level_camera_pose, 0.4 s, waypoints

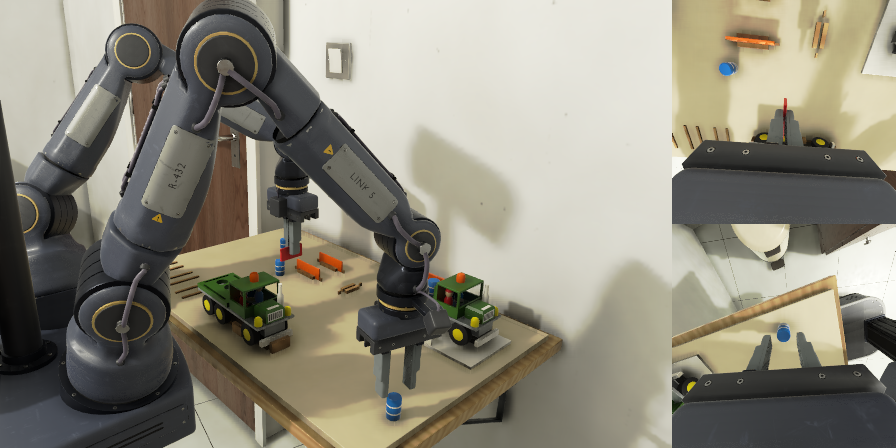R 96 459 646, 0 100 1, -89 0 -46, 36. L -80 407 1028, 1 100 1, 68 0 -74, 3. Base. Camera 531, 1 33 95, 100 -2 0
R524615412500600501411500454036 L480602507501600501568500426003 B500500500

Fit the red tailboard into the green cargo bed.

L452603498500600500567500426000
